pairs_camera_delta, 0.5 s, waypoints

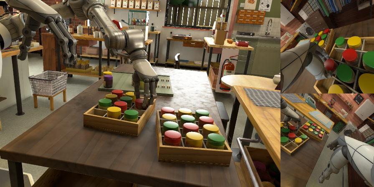R -219 -86 564, -7 95 32, 98 13 -17, 104, tips 9 -10 133, 25 112 135, 6 113 135, -11 113 131. L 7 26 866, -7 95 31, -57 -29 77, 37, tips 14 -22 134, 26 -76 135, 7 -74 135, -11 -47 60. Base. Camera 365, 6 -95 -32

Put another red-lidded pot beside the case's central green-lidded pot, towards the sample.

R: thumb thumb_x=+0 thumb_y=+0 thumb_z=+0 index index_x=+0 index_y=+0 index_z=+0 ring ring_x=+0 ring_y=+0 ring_z=+0 | L: position x=+1 y=+0 z=+3 grip=-3 thumb thumb_x=+0 thumb_y=+0 thumb_z=+0 middle middle_x=+0 middle_y=+0 middle_z=+0 ring ring_x=+0 ring_y=+0 ring_z=+0 | base forward=+0 left=+0 turn_left=+0.0
